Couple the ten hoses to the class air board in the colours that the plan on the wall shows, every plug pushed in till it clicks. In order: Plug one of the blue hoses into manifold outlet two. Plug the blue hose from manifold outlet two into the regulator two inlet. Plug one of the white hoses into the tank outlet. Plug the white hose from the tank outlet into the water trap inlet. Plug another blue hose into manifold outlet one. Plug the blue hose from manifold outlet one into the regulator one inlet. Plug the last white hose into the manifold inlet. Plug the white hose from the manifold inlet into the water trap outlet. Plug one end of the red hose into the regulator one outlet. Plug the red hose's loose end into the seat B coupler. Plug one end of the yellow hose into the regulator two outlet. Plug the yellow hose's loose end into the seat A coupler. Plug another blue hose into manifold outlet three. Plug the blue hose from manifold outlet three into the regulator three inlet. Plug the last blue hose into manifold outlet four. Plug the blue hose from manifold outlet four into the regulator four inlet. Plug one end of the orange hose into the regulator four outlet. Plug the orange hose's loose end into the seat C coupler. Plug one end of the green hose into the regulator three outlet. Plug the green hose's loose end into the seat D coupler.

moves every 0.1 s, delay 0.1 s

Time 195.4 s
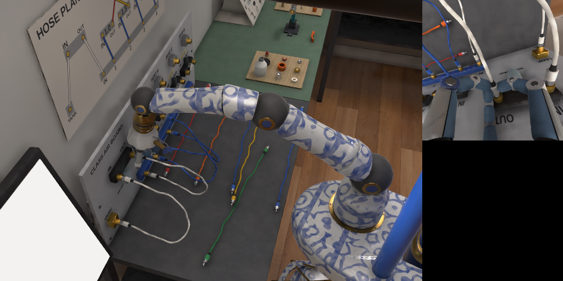C546 R446750474484598507410488457007t500488630i509511631m491496629e536684452

Rt500505497i490491492m510501493
Rt500502499i497496498m504500498
R500500500t500499500i499500500m501500500
Ri501500500m500501500
R502500500t500498499i501500499m499501500
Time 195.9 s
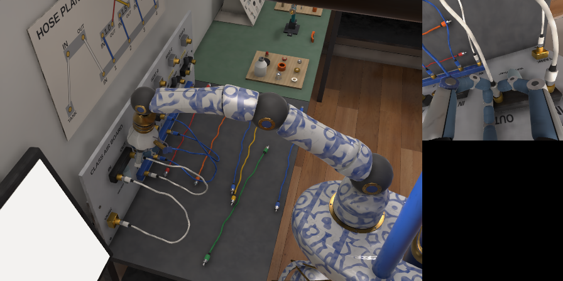C546 R446750474484598507410488457010t500487630i510512632m490496630e536684452

R504499499t500498499i502500499m498502500
R507497498t500494500i505501499m494506500
R509493497t500494502i509501501m489510502
R510488497i507500501m492512502
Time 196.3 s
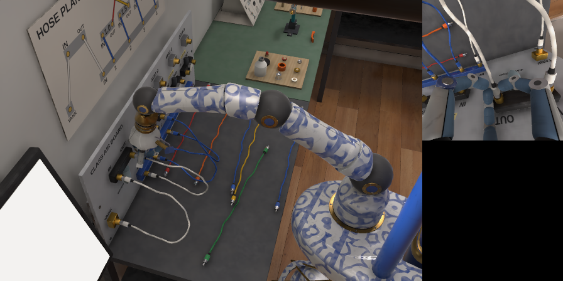C546 R449749473483598507410488457019t500482630i515513631m485501630e538681451

R514489496t500497502i503498501m496509502
R518490495500502500500i501498501m500505501e515479492
R523490493500509500500m501502501e518476488
R527488491499516499500e521475486
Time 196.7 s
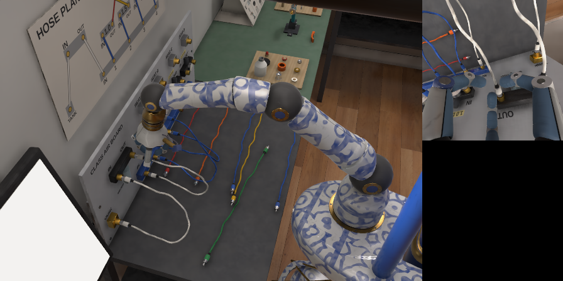C546 R456745470483598508408487462027t500479632i519511632m481510632e545672448

R528488491499522499500e521478485
R527489491500525499500
R523490492500523500500
R518492494500518500500
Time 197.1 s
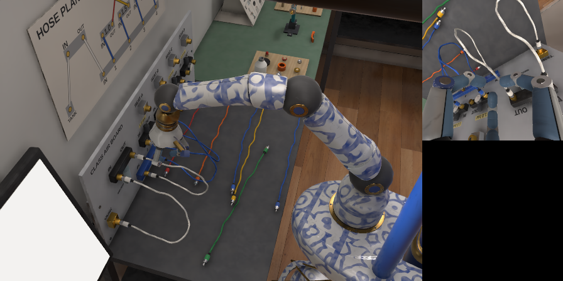C546 R467740467486598512401487494027t500479632i519511633m481511632e553663442

R511496497500510499500
hold
R500500500
hold
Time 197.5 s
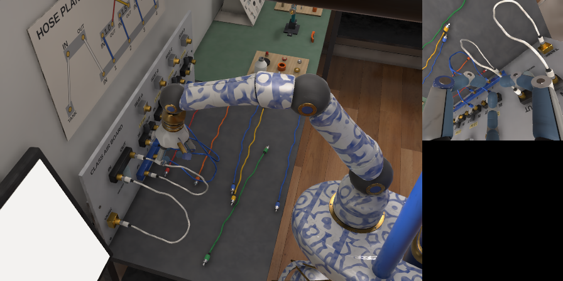C546 R470739466488598513401487503027t500479632i519511633m481511632e555662440

hold
B502494500
B506483500
B511470500
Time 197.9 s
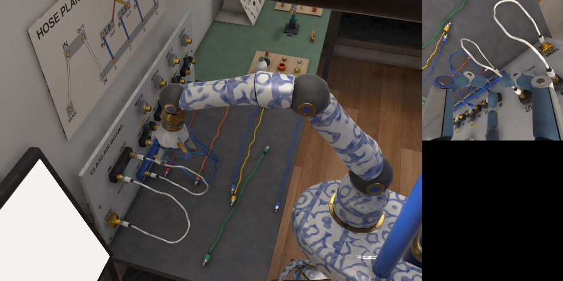C546 R470739469488598513401488502027t500479632i519511633m481511632e556662443

B514459500
B517451501
B520445501
B522440501
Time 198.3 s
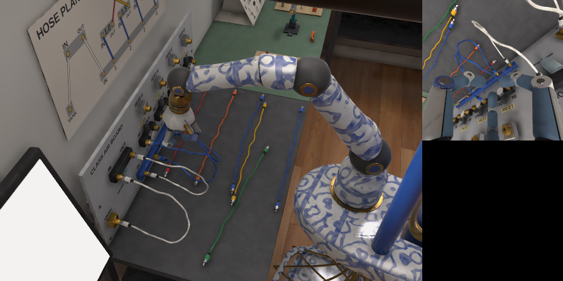C546 R475739489488598513401488502027t500479632i519511633m481511632e560662464

B522437500
B521439500
B520443500
B518450501
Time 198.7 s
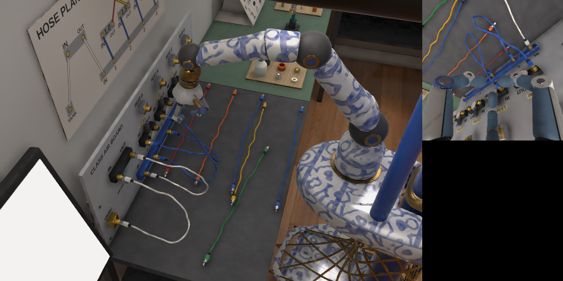C546 R480739515488598513401488502027t500479632i519511633m481511632e566662490

B515458501
B511469500
B507482500
hold
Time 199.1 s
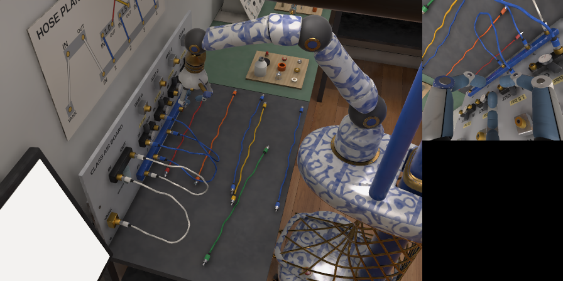C546 R483739530488599512401488502027t500479632i519511633m481511632e568662504

hold
hold
hold
hold
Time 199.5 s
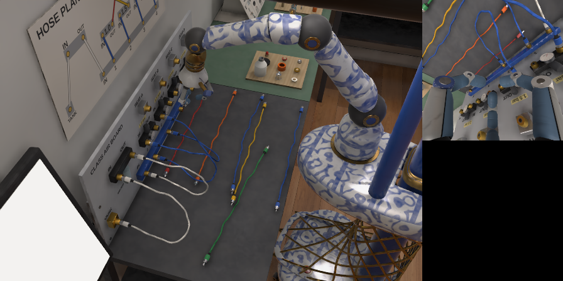C546 R483739530488598513401488502027t500479632i519511633m481511632e568662504

hold
R504505508500503500500
R508511518499508500500
R513516528498513500500
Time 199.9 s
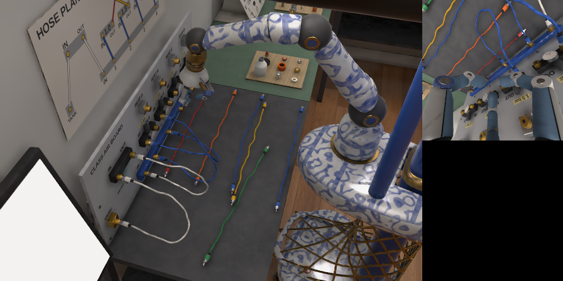C546 R484741532489598513401488505027t500479632i519511633m481511632e568662504

R516520534498516500500
R519524541498520501500
R521527545498524501500
R523529549498526501500
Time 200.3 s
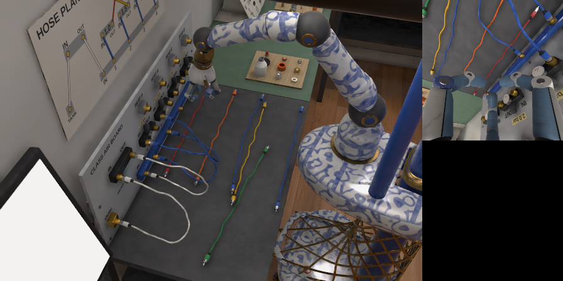C546 R492751549492599512407488535027t500479632i519511633m481511632e568663510

R523530550498526501500
R524530550498526501500
R524530550498526501500
R524530550498526502500
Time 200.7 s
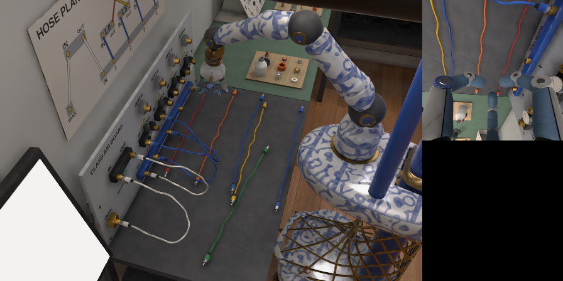C546 R503764570495599511427488568027t500479632i519511633m481511632e565667519

R523530550498525502500
R524530550499525502500
R522531550499526503500
R516531551500526503500
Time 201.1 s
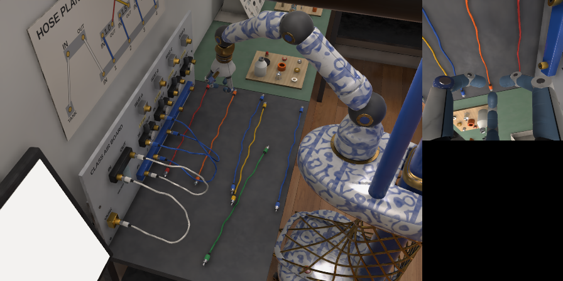C546 R512777591496599510458489590027t500479632i519511633m481511632e561675531

R508532550500525503500
R492531543500520502500
R478527536500514502500
R470521526
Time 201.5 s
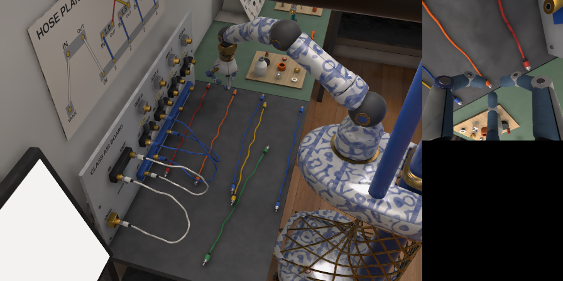C546 R511790609497599510487489599027t500479632i519511633m481511632e556693543

R468516517501502501500
R471511510501500501500
R476508506
R486503503
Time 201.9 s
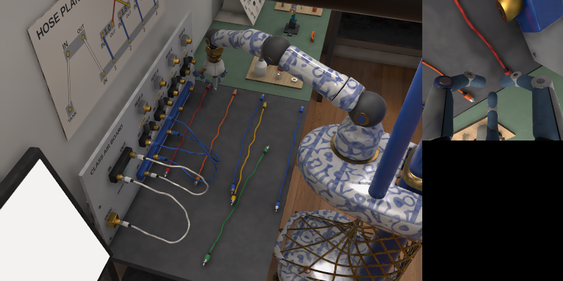C546 R500795615497599510489489599027t500479632i519511633m481511632e553710550

R494501501
hold
hold
hold
R500501500500499500500
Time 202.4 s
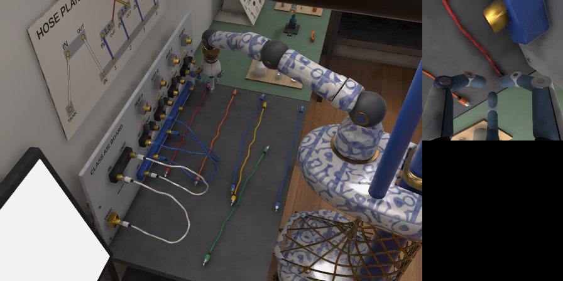C546 R498796615496599511488489599027t500479632i519511633m481511632e553712550

R499504501
R499505502500498500500
R499505502
R499505502500498501500
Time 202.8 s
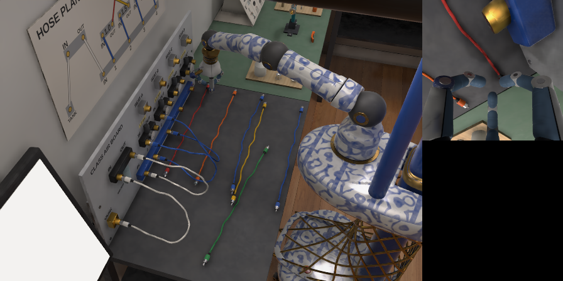C546 R498797616496599511486489598027t500479632i519511633m481511632e553714551

R498506502500498500500
R499506502500498500500
R499505502
R499505502500499500500
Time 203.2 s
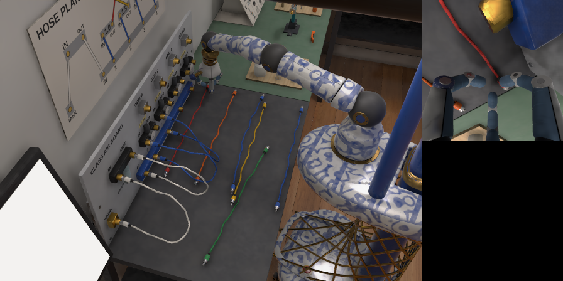C546 R497800617496599511484489598027t500479632i519511633m481511632e553717552

R498505502500498500500
R498505502
R498505502500498501500
R498506502500498500500
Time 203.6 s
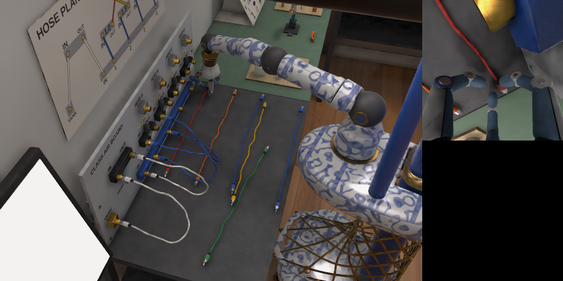C546 R497802618495599510481489598027t500479632i519511633m481511632e554721554

R498505502
R499505501
R499504500
R499505500
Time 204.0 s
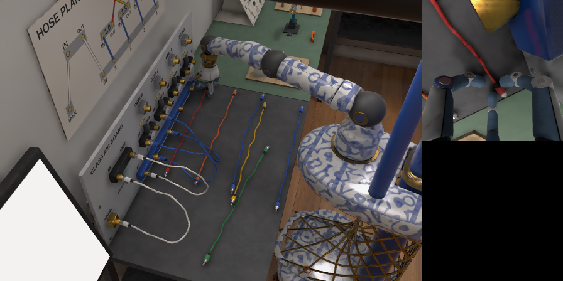C546 R496804618495599510480489597027t500479632i519511633m481511632e554725555

R498505500
R498505501
R499504500
R500503500
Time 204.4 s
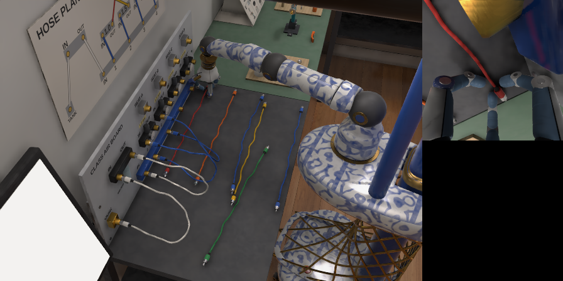C546 R495806618495599510480489597026t500479631i519511633m481511632e555729555

R500499501t500499502
hold
hold
Rt500499501
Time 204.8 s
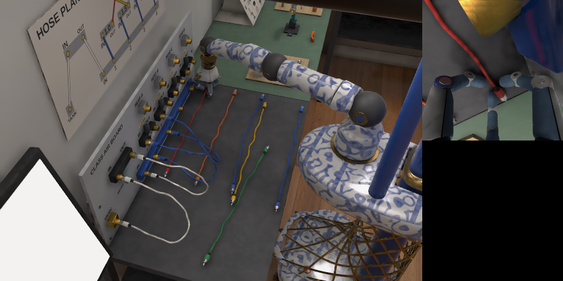C546 R495806618495599510480489597027t500479633i519511633m481511632e555729555

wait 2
R501502500t500505500i496498500m504498500
R501503500500499501500
Ri496497500m504498500
Rt500503501i496497500m504498500
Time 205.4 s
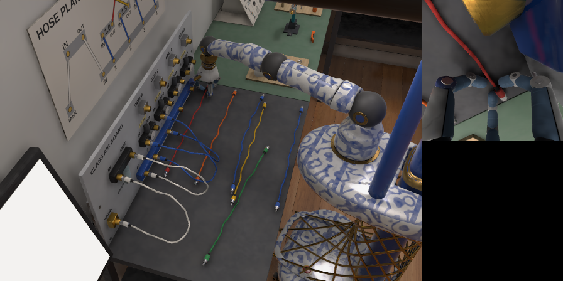C546 R496806618494599510480489597019t500483632i516509633m484509633e555727555

Rt500502501i496497500m504498500
Rt500502501i495498500m504497500
Rt500503501i499500500m500500499
Rt500503501m499500500
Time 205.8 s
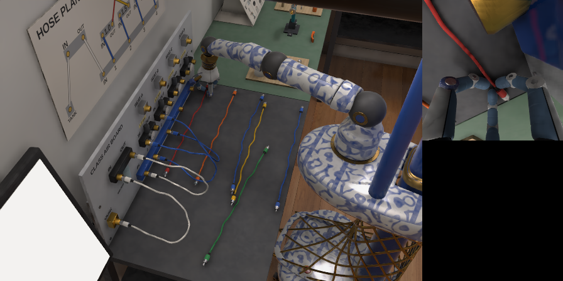C546 R496806618494599510480489597012t500486632i513506633m487507633e555727555

R501500500t500503501
R503499500t500504501i500501499
R507498499t500504501
R512498496t500504500
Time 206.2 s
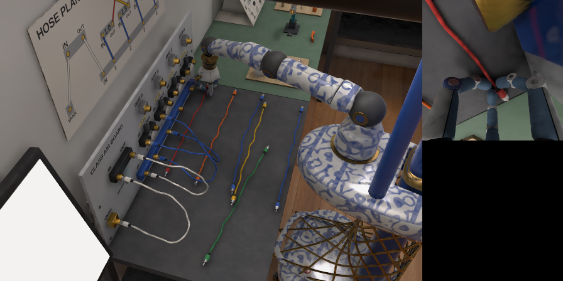C546 R496806618494599510480489597011t500491632i513508633m486507633e554723554

R517498494t500505500
R520498494t500505500
R520499494t500505500
R517499494t500501499i499498499m502500499
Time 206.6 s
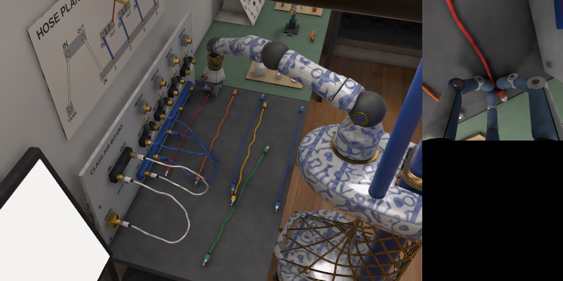C546 R503805616494599511480488597008t500496633i513509633m486507633e554710551

R510499496t500503497i495496497m506498497
Rt500504496i493495496m507497496
Rt500503498i496496498m504498498
hold
